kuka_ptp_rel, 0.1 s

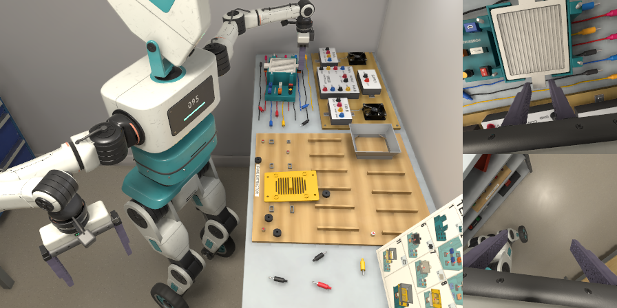R joints 82 112 -54 125 -70 111 -139, 219 -470 229, 0 0 -100, -40 -92 0, 128. L joints 98 116 -93 71 85 -93 -19, 132 756 82, 0 0 -100, -44 90 0, 36. Torso joints 371. Base. Camera 764 -647 993, -44 57 -69, 83 56 -6

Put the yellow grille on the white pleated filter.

L: PTP_REL {A1 -0.82, A2 0.21, A3 3.01, A4 1.37, A5 -0.25, A6 -2.31, A7 -0.02}
